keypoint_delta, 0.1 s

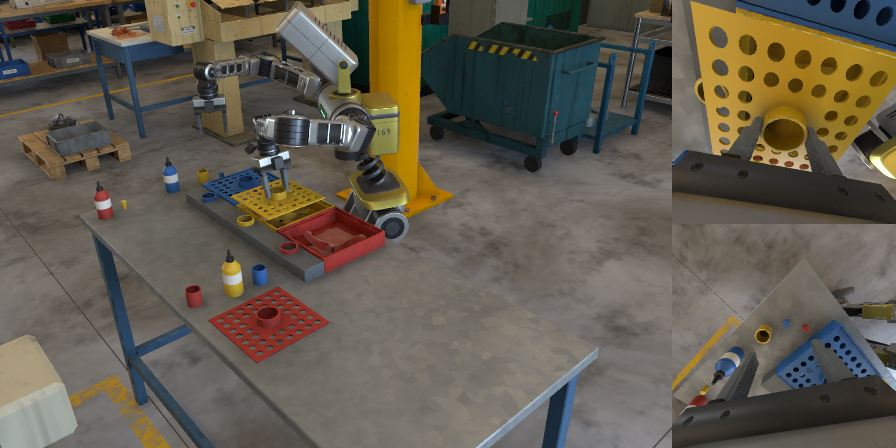R -463 714 2066, 1 100 0, 99 -1 16, 75. L -213 797 1710, 11 98 -14, 77 0 64, 57. Base. Camera 904, -2 47 88, 100 4 0

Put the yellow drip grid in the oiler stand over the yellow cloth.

R500500500 L515514516493500495508501508 B500500500
